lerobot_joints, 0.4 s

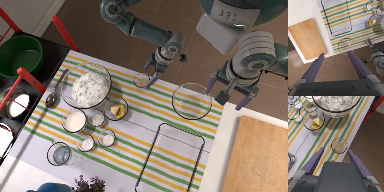R joints 67 45 -115 130 -142 97 -17, 240 -237 102, 23 -40 -89, -91 -41 -5, 80. L joints 91 15 -65 88 -90 113 61, 343 50 354, 2 -3 -100, -20 -98 2, 80. Torso joints 613. Camera 633 -16 970, -32 -21 -92, -38 92 -8
{"right_j1.pos": 66.6, "right_j2.pos": 45.2, "right_j3.pos": -114.7, "right_j4.pos": 129.9, "right_j5.pos": -142.4, "right_j6.pos": 96.9, "right_j7.pos": -17.1, "right_grip.pos": 100, "left_j1.pos": 90.9, "left_j2.pos": 15.5, "left_j3.pos": -65.1, "left_j4.pos": 88.5, "left_j5.pos": -90.4, "left_j6.pos": 113.3, "left_j7.pos": 61.3, "left_grip.pos": 100, "t1.pos": 613.3}

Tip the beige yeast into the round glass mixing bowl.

{"right_j1.pos": 66.7, "right_j2.pos": 44.6, "right_j3.pos": -117.4, "right_j4.pos": 132.2, "right_j5.pos": -143.9, "right_j6.pos": 99.1, "right_j7.pos": -20.1, "right_grip.pos": 100, "left_j1.pos": 90.9, "left_j2.pos": 15.5, "left_j3.pos": -65.1, "left_j4.pos": 88.5, "left_j5.pos": -90.4, "left_j6.pos": 113.3, "left_j7.pos": 61.4, "left_grip.pos": 100, "t1.pos": 613.3}
